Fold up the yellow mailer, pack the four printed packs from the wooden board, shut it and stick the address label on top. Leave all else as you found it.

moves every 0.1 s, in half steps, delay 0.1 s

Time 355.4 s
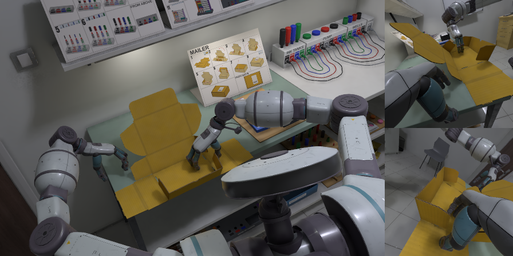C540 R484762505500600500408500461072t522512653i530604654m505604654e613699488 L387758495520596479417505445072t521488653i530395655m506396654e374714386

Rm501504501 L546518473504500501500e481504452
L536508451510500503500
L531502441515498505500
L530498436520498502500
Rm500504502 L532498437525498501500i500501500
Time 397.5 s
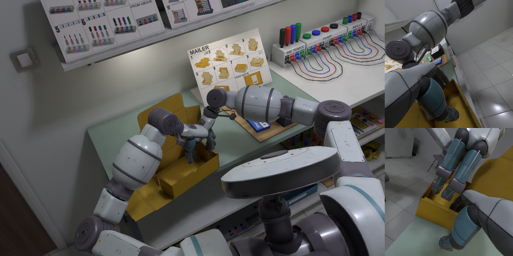C540 R480760519500600500415500447072t521512653i530604655m506604655e601706490 L478739494501600500419500441072t522488654i530396655m506396655e393740405

hold
hold
R496500499501498498500 L504500501500496500500
R492500498 L509500505500494500500
R487500496503496499500 L513500506500492500500
R485502495503494499500 L517502507500492500500
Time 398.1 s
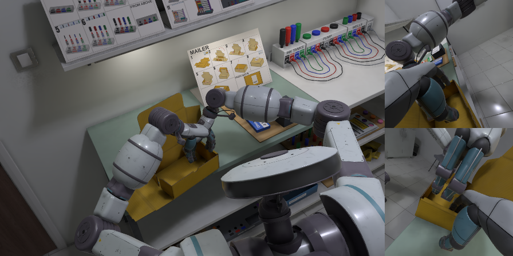C540 R479760518500600500415500447072t521512653i530604655m506604655e600706490 L478738494501600500421500439072t522488654i530396655m506396655e393740406

R487508496503494499500 L517504507500492500500
R490516497 L515506507502494501500
R498520499 L508510502502496501500
R500518500e500502500 L504518501
L498522499
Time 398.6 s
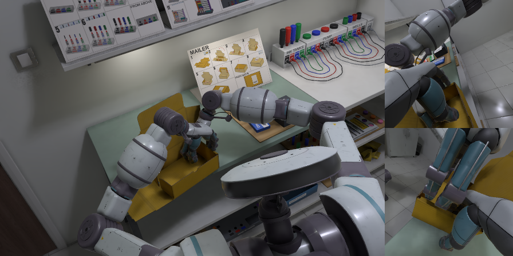C540 R476762517501600501417502444072t521512653i530604655m506604654e597707490 L482740496500600500425500434072t522488654i530396655m506396655e395741408

R500516500 L494522498
L494518498
Rm501501500 L496520499497500501500
R501516503501498496500m501502500 Li500503500
Ri500502500 L497518501
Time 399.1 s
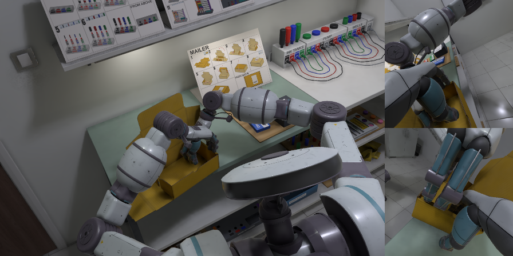C540 R476762517500600501417500444071t521512653i530603654m506603654e597707490 L482742495502600502425502434073t522488654i529393654m506396655e394743405

Li501504501
R500514500 Li501505501
hold
Rm500501501 L497520501i500506500
L498526499
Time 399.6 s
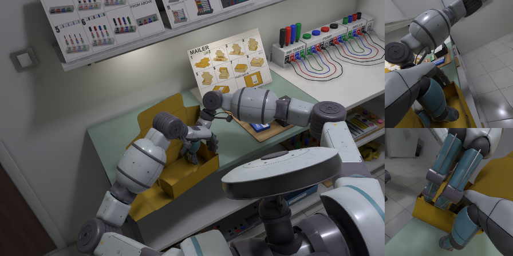C540 R476762517500600500417500444072t521512653i529604654m506604654e597707490 L481742495503600502425503434073t522488654i530394655m506396655e394743405

Rm500502501 L498532499
Ri501502501 L498538499i500506500
L496544499
L496550499i500507501
L496552501
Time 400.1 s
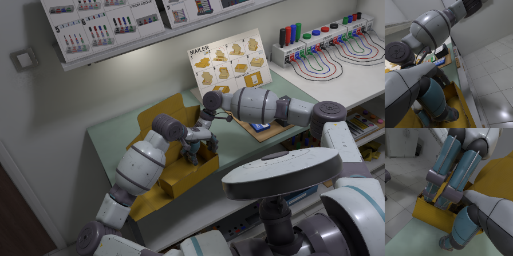C540 R476762517500600501417500444072t521512653i529604655m506605655e597707490 L481742495505600504425506434073t522488654i530394654m506396654e394745403

R499516502m499501501 L497552501490500512500m500499500
Li501509501
hold
Ri501503500 Li501510501
Rm500502500 Li501511502
hold
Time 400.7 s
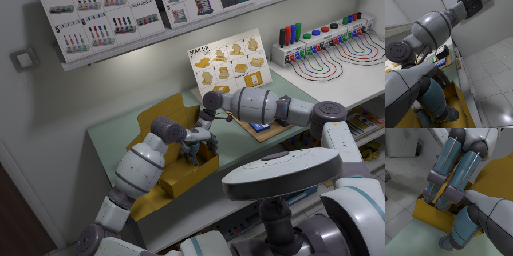C540 R476762517500600501417500444072t521512653i530604655m505604655e597707490 L481743495507600505425509434074t522488654i530393654m506396654e393746402

Li501511501
L497550501i501511501
Ri501501499 Li501512501
L497546501
L499540504
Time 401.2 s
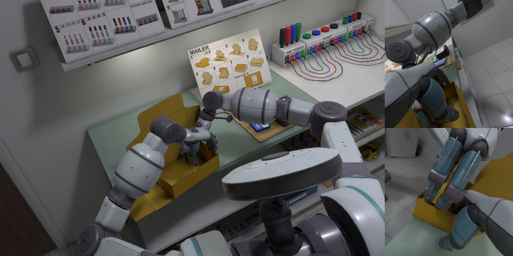C540 R477762517500600501417500444073t521512653i530605655m505605654e597707490 L481743495507600505426509434073t522488654i530394655m506395654e393746402

Rm501501501 L501526504i500513500e505478525
L502508507
Ri500500501 L498490506
Ri499500501m500501501 L492470500i500510499
L477456487496498507500i500500499
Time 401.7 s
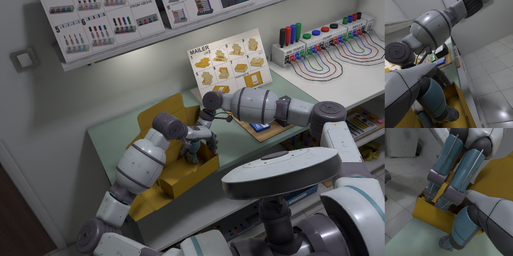C540 R476762517500600501418500443073t521512653i531606654m506605654e597707490 L482741495503600502425504434069t522488654i530403655m506395654e394743405

L455458469i500492499
Ri499499500 L431474453497496501500i500490500
Ri499499500 L413488443498494499500
Ri498498500 L405496437500494500500
Rm499500501 L401498434503496499500
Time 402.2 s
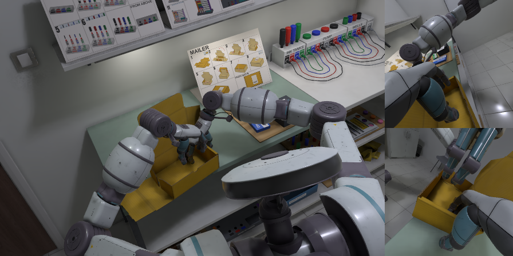C540 R476762517500600500418500443073t521512653i531605655m506605654e597707490 L471733488501600500427501432071t522488654i530398654m506395654e386737397

L402502432504498495500
L402508432505498491500e448484364
L399512433505498491500
L399512433507500490500
Rm500501501 L409516436509498490500
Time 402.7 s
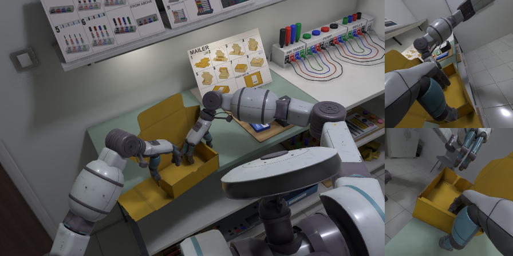C540 R476762517500600500418500443072t521512653i529604655m506604654e597707490 L444733469505600505429507430072t522488654i530396655m506395654e372734364

L424518441509494492500
L437522447507490492500
Ri500499500 L449520457507490492500
Rm500502501 L461520465506492494500e494414400
L469518471506492495500
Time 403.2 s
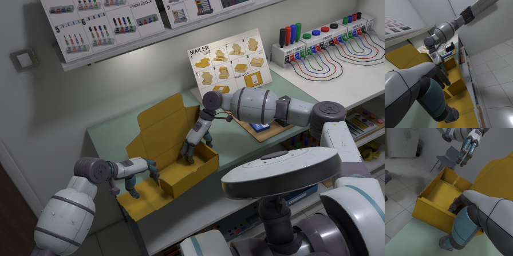C540 R476762517500600500418500443072t521512653i529604655m506604654e597707490 L426737455512598514434519427072t522488654i530396655m506395654e366721328

L474516475506492495500
L476516476506492495500
Rm499502501 L476516476506492495500e513348443
L472520470506488494500e524356449
L460524460509484492500
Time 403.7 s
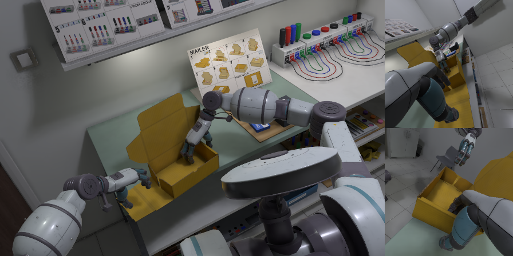C540 R476762517500600500418500443072t521512653i530604655m506604654e597707490 L420741448515597520439525424072t522488654i530396655m506395654e367689310

L449530448511482491500
Ri500498500 L450534447513482492500
L455538455513484492500
L462542461511488491500
L469544465511490491500
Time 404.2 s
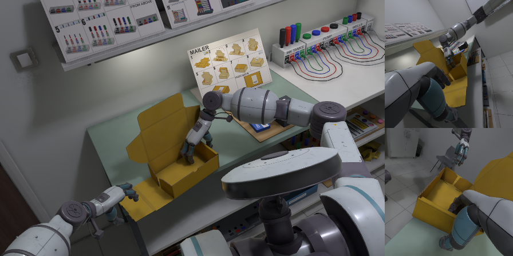C540 R476762517499600501418500443072t521512653i529604655m506604654e597707490 L409748436518593533453537420072t522488654i530396655m506395654e375671294

Ri501498500 L477540474508494494500
L486534483508496496500
L492532491506498495500
L494532494506498495500
L494530494505500497500
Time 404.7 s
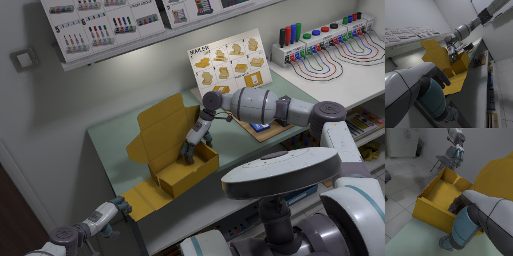C540 R476762517500600501418500443072t521512653i530604654m506604654e597707490 L404756430521589541460547421072t522488654i530396655m506395654e378679285

L494530492507500498500
L494530492508498496500
L495534494508498496500
L497540497506500495500
Rm499503501 L499544497505500497500
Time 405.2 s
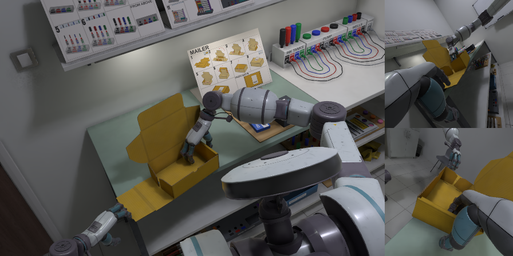C540 R476762517500600501418500443072t521512653i530604654m506604654e597707490 L403764429523585547462553424072t522488654i530396655m506395654e379691280

L499546497505500497500
L497546497507500498500
L499550497507500498500
Ri500498501 L506570506503500499500
L516588517i500510501
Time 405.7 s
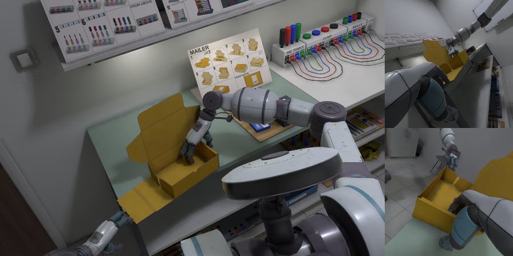C540 R476762517499600501418500443072t521512653i530603654m506604654e597707490 L403772427527580553464560428077t522488654i530387654m506395654e381706277

Ri499501500 L518580522i501516502
R496512511498500499500m500507504 L497508510498500499500i503524503 B500500500
Ri500502499e495504503 L496500513494500500500i506531504e494482505
Rm500509503e494500500 Li505534502e480460517
Re491496501 Li502530500e477458520
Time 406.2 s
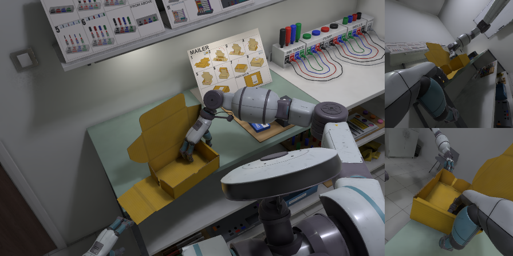C540 R475760517496600501418498443071t521512653i529603655m505603654e598708490 L403777426530572562465569437080t522489654i528381653m506395654e387722273

Li502529499
Li502531499
Li501533498
Li501535497
Li501536497
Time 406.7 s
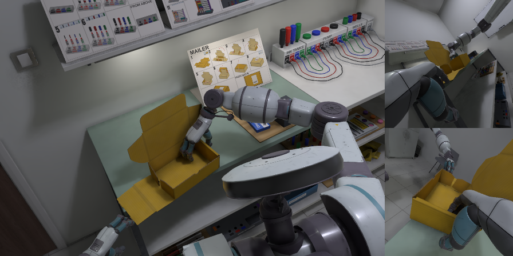C540 R476759517496600501418497443072t521512653i530604654m506604655e598707490 L403776428530574561465568435077t522489654i530386654m506395654e385720274

Li501538496
Li501539496
Li500540495
Li500541495
Li500542494
Li500543494
L496522499488500505500i500543493
L493516496483502507500
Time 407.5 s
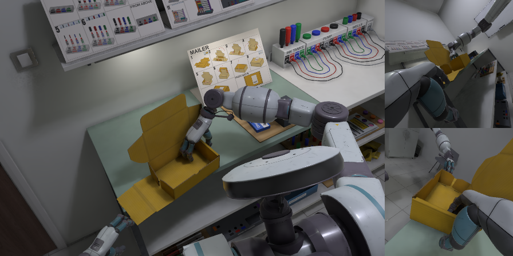C540 R476759517496600501418497443072t521512653i530604654m506604655e598707490 L403775428530574561465567435075t522489654i530390654m506395654e385719274

Rm500500499 L489496496478504510500i500498500
Rm500496499 L488476490476504511500i500475505e481434513
R504498499 L487478489476504511500i500471505e484444512
R503506499501500498500m500497499e499494502 L483490493478504510500i500481502e485458514
R499514502499500496500 L485506500483506507500
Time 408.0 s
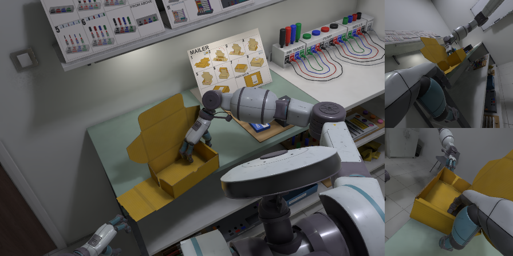C540 R475761517498600501418499443073t521512653i530604654m505606655e597708490 L401775425526583549461555426065t522488654i530410653m506395654e382708276

R499520502500500494500 L487516502487506507500
R502524501500500492500 L494526500490504505500
R502528501 L501528504492502504500
R502530501500500494500i500500501 L505528506495500503500
Rm501501501 L505524506495500503500
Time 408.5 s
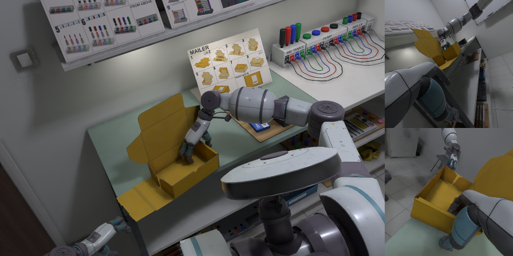C540 R475762517501600501418501443072t521512653i530604654m505604654e595707490 L398779425523590537455543422072t522488654i530396654m506395654e378703282

L503516505
R503530499504500493500m501501502
hold
hold
R502530501
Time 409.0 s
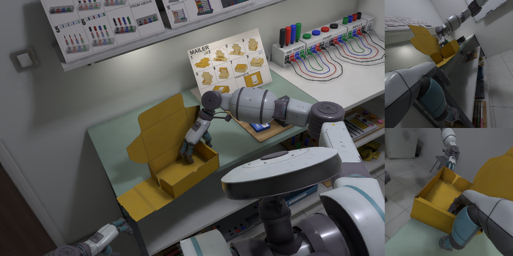C540 R475762517500600499417500444072t521512653i530603655m505604654e595707490 L399782425522591535454541421072t522488654i530396654m506395654e377702284

Ri500501501
hold
Ri500502501m501502502 L497504503
Ri500502500 L496504505
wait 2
Rm501502501
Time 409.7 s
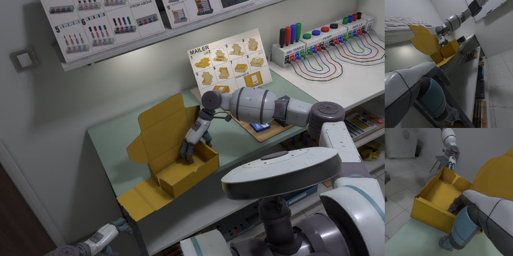C540 R475762518500600500417500444072t521512653i530604655m506604654e595707490 L399782425522591535455541421072t522488654i530396654m506395654e377702284

hold
Ri500502500 L501502504
L506500508503500499500
Ri500502500 L513500512505500497500
Rm501502502 L521498519508500496500
L530492526509500497500
L529480528509500497500
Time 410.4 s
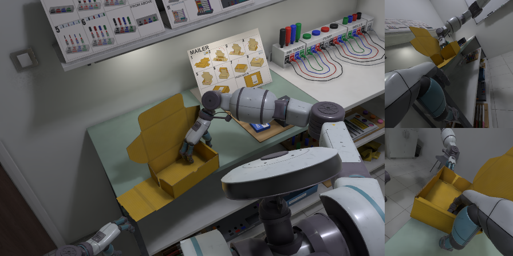C540 R475762518500600500417500444072t521512653i530604655m506604654e595707490 L402782427523590538455544422072t522489654i530396654m506395654e376703285

Rm501503502 L524468522508500496500
L517448518505500497500
Ri499504500 L514436515m501497500
Rm501505502 L514430517497506503500
Ri499504500m501505502 L512428521497510503500m501498500
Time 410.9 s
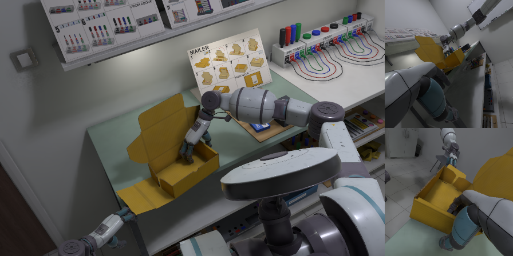C540 R475762518500600500417500444071t521512653i530603654m506603654e595707490 L407771432525586544457551425072t522489654i530396654m505396654e377703284

L509426530497512501500
L509426538496514501500
L511430552496516501500
L514436563497516503500
L516440570497516503500
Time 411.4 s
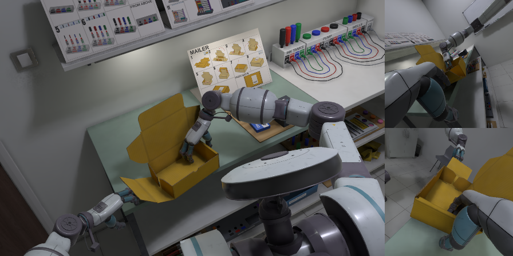C540 R476762518500600500417500444072t521512653i530604654m506604654e596707490 L410752439528588539449548429072t522489654i530396654m506395654e373700291

L519444573495516503500
L522450576496516501500
L525458579497514501500
L530466579497512503500m499499500
L536474578497508503500
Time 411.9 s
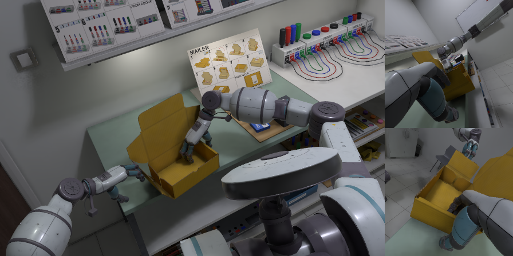C540 R476762518500600500417500444072t521512653i530604654m506604654e595707490 L416737456531589532438545435072t522489654i530396654m506395654e366697314

Ri499503501 L542484574497506503500m499500500e489482589
L545496569499504502500e493480584
L548506561499504502500
Rm501504502 L548520553500504500500
L546530546
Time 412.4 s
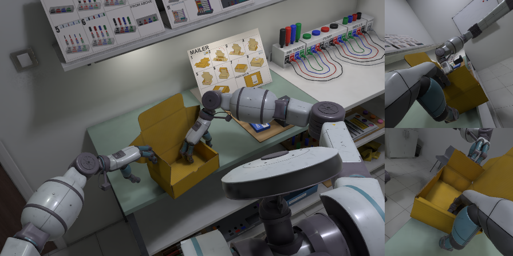C540 R476762518500600500417500444072t521512653i530605655m506604654e595707490 L427734473531591528433542438072t522489654i530396654m505396654e363693336

L542544540
Rm501505502 L534556532500500500500i500496500m501500500
Ri500503500 L526562525499500502500
L514560515496500505500e503500530
Ri500502499 L507552511493500508500
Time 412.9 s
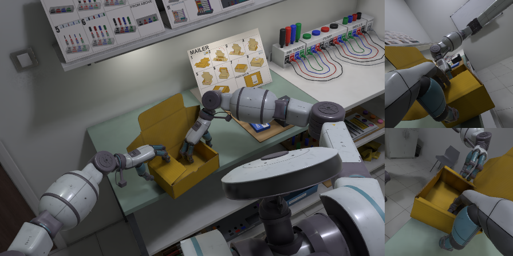C540 R476762518500600500417500444072t521512653i530604655m506604655e595707490 L436744482531591528432542439072t522489654i530396654m506396654e363695348

L500538506491500510500i500500501
L497526503491500508500
L497512503496500505500i500501500
hold
Lm499500501
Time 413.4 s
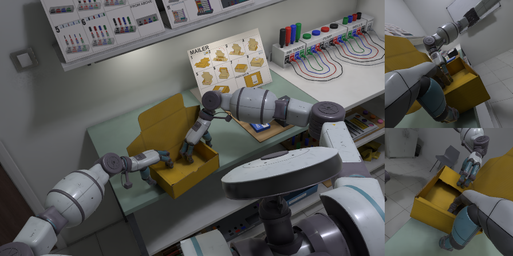C540 R476762518500600500417500444072t521512653i530605654m506604654e596707490 L437752483526594523430535438073t522489654i530395655m506395654e364694353

hold
Lt500501499
R503524497m500506503 L497504503497500501500t500497500i500504500
R504516493i500501501 L499506504495500503500t500496500i500505500m500501499
R508500488 L499508504494500506500t500495500i499500500m500501499
R512478481i500498500m501506502 L501510504491500510500t499496500i500499500
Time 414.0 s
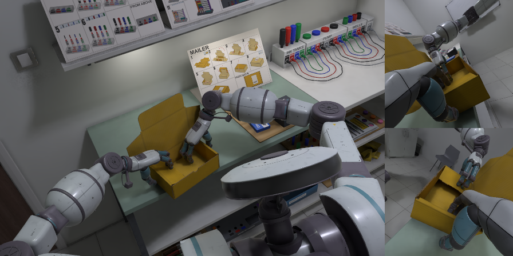C540 R476762517501600501417501444073t521512653i530606655m505604655e596707490 L437753483524595522430533437069t522486653i530398654m505395655e364693353

R517448472e519464500 L501510503490500512500t499496500
R519418466501498498500m500498499e525452500 L501510503488500513500t500496500
R518408457m500495498e528450498 L500508500488500513500
R516412448e528458496 L500510500489500513500t500497500
R505426437497500501500e522464496 L500510500490500512500t500497500
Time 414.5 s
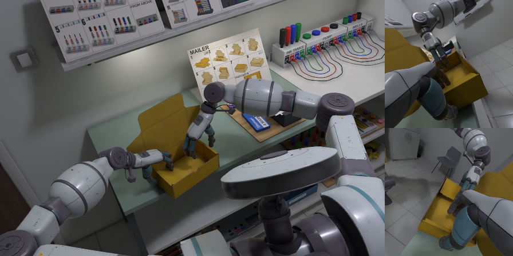C540 R480746509503600501418503443073t521512653i530604654m506606655e602698490 L437755483515598513427520435065t521481653i530396654m505395654e365689359

R493440422497498501500e516470497 L500510500490500512500t500497500
R477464413e498478499 L496510499490500512500t500497500
R460480408498496499500e476482503 L496510499491500510500
R439498414498494499500e450492507 L494508498493502508500t500497500
R423508423498494499500e434500509 L494508498494502506500
